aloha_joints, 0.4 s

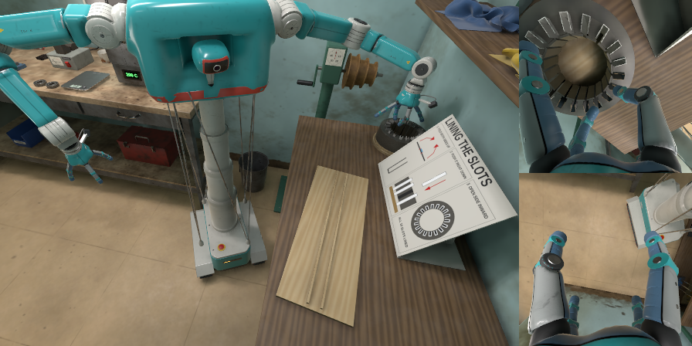R joints -11 91 -48 120 65 -51 8, 102 -485 918, -25 2 -97, 87 45 -21, 126, tips 0 -73 123, 72 0 123, 0 72 123, -72 0 123. L joints -20 76 14 68 -93 79 -50, 226 741 1033, 6 -8 -99, 95 -30 9, 33, tips 0 23 123, 96 0 108, 0 -23 123, -96 0 108. Torso joints 652. Base. Camera 933 -71 1605, -67 21 -71, 26 96 3
[-0.349, 1.320, 0.241, 1.179, -1.632, 1.385, -0.876, 0.26, 0.000, 0.023, 0.123, 0.096, 0.000, 0.108, 0.000, -0.023, 0.123, -0.096, 0.000, 0.108, -0.198, 1.594, -0.843, 2.103, 1.134, -0.898, 0.147, 1.00, 0.000, -0.073, 0.123, 0.072, 0.000, 0.123, 0.000, 0.072, 0.123, -0.072, 0.000, 0.123, 0.652, 0.000, 0.000, 0.000]

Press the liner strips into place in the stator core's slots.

[-0.374, 1.215, 0.323, 1.169, -1.613, 1.277, -0.958, 0.26, 0.000, 0.023, 0.123, 0.096, 0.000, 0.108, 0.000, -0.023, 0.123, -0.096, 0.000, 0.109, -0.197, 1.595, -0.843, 2.104, 1.135, -0.899, 0.147, 1.00, 0.000, -0.073, 0.123, 0.072, 0.000, 0.123, 0.000, 0.072, 0.123, -0.072, 0.000, 0.123, 0.651, 0.000, 0.000, 0.000]
